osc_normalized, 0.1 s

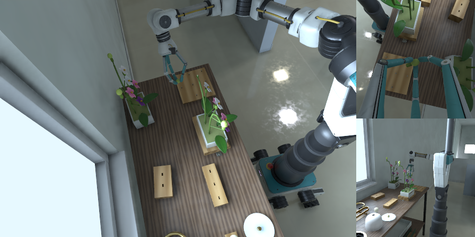R 548 -418 181, -11 46 -88, 97 -17 -20, 16, tips 0 -14 199, 13 7 199, -13 7 199. Base. Camera 587 269 1079, 0 -48 -88, -98 19 -10

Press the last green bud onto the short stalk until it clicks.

[-0.051, 0.052, 0.127, 0.157, -0.085, 0.094, 0.98, 0.000, 0.000, 0.000, 0.000, 0.000, 0.000, 0.000, 0.000, 0.000, 0.000, 0.000, 0.000]
